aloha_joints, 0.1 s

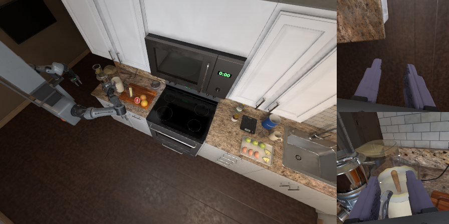R joints 94 62 -120 129 19 -29 -102, 545 -112 291, 80 57 -16, 58 -81 0, 40. L joints 135 61 -127 128 -80 18 -133, 379 319 242, 0 0 -100, -97 26 0, 36. Torso joints 595. Base. Camera -154 -1261 1525, 44 25 -86, 45 -89 -3
[2.353, 1.066, -2.222, 2.230, -1.401, 0.311, -2.329, 0.38, 1.646, 1.084, -2.097, 2.249, 0.340, -0.510, -1.773, 0.43, 0.595, 0.000, 0.000, 0.000]

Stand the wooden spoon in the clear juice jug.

[2.354, 1.065, -2.222, 2.229, -1.403, 0.312, -2.329, 0.38, 1.678, 1.181, -2.098, 2.330, 0.298, -0.496, -1.779, 0.43, 0.594, 0.000, 0.000, 0.000]
